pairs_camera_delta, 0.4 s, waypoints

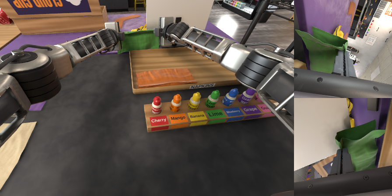R 47 -342 638, -38 -48 79, 3 85 53, 2. L -135 -326 642, 12 -53 84, -4 -85 -53, 2. Base. Head -8 48. Camera 366, 0 -67 -74

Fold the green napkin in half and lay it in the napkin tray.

R: position x=+2 y=-1 z=+1 rotation rx=+0.1 ry=+0.0 rz=+0.0 grip=-2 | L: position x=+1 y=+0 z=+0 rotation rx=+0.1 ry=-0.1 rz=+0.0 grip=-2 | head pan=-0.1 tilt=-0.1
